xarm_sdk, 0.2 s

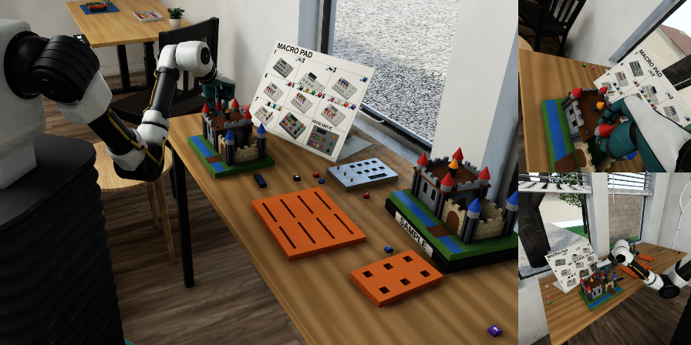R 555 -305 157, 2 -8 -100, 98 -18 3, 16, tips 15 31 124, 24 62 125, 6 62 125, -10 43 56, -22 41 51. Base. Camera -720 -791 728, 83 24 -50, 27 -96 0
arm.set_servo_cartesian([555.1, -304.9, 157.3, 178.3, 4.3, 79.8])
arm.set_gripper_position(139)
arm.move_thumb(14.7, 31.4, 123.9)
arm.move_index(24.1, 62.1, 124.5)
arm.move_middle(5.9, 62.2, 125.0)
arm.move_ring(-10.5, 42.8, 56.0)
arm.move_little(-21.9, 41.5, 51.0)
base.move(0.0, 0.0, 0.0)

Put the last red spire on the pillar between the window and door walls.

arm.set_servo_cartesian([557.4, -298.7, 135.7, 178.4, 4.1, 80.6])
arm.set_gripper_position(7)
arm.move_thumb(14.5, 41.3, 121.0)
arm.move_index(22.7, 58.4, 123.5)
arm.move_middle(6.0, 56.0, 122.8)
arm.move_ring(-10.6, 42.5, 56.0)
arm.move_little(-21.4, 41.4, 51.0)
